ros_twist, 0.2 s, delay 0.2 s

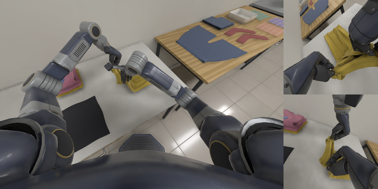R 459 109 957, -13 22 -97, 96 28 -7, 0, tips 14 38 125, 21 51 126, 5 54 125, -13 47 121, -27 49 109. L 585 178 957, -13 23 -96, -57 78 26, 0, tips 15 -39 124, 22 -51 126, 2 -48 124, -12 -47 122, -27 -49 109. Base. Head 0 60. Camera 102 0 1414, 50 0 -87, 0 -100 0

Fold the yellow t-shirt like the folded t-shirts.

right_twist: {linear: {x: 0.000, y: 0.000, z: 0.000}, angular: {x: 0.00, y: 0.00, z: 0.00}}
right_gripper: {position: 0.000}
right_thumb: {thumb_x: 0.000, thumb_y: 0.000, thumb_z: 0.000}
right_index: {index_x: 0.000, index_y: 0.000, index_z: 0.000}
right_middle: {middle_x: 0.000, middle_y: 0.000, middle_z: 0.000}
right_ring: {ring_x: 0.000, ring_y: 0.000, ring_z: 0.000}
right_little: {little_x: 0.000, little_y: 0.000, little_z: 0.000}
left_twist: {linear: {x: 0.001, y: -0.002, z: -0.002}, angular: {x: 0.00, y: 0.00, z: 0.00}}
left_gripper: {position: 0.000}
left_thumb: {thumb_x: 0.000, thumb_y: 0.000, thumb_z: 0.000}
left_index: {index_x: 0.000, index_y: 0.000, index_z: 0.000}
left_middle: {middle_x: 0.000, middle_y: 0.000, middle_z: 0.000}
left_ring: {ring_x: 0.000, ring_y: 0.000, ring_z: 0.000}
left_little: {little_x: 0.000, little_y: 0.000, little_z: 0.000}
cmd_vel: {linear: {x: 0.000, y: 0.000}, angular: {z: 0.00}}
head: {pan: 0.00, tilt: 0.00}
